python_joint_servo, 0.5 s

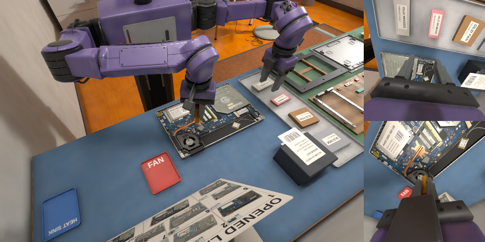R joints 105 8 87 79 -39 -112 -46, 485 53 930, 0 0 -100, 43 90 0, 16. L joints 89 80 104 116 -38 -128 1, 428 360 921, 0 0 -100, 99 16 0, 50. Torso joints 632. Base. Camera 846 -97 1390, -60 16 -78, 31 95 -4
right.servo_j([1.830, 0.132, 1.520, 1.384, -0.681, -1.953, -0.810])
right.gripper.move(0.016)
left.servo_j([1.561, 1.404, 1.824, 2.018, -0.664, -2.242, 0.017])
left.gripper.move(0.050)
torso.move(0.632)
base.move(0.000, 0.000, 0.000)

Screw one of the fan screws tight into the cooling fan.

right.servo_j([2.070, 0.087, 1.226, 1.393, -0.514, -1.677, 0.396])
right.gripper.move(0.000)
left.servo_j([1.560, 1.403, 1.824, 2.016, -0.664, -2.242, 0.015])
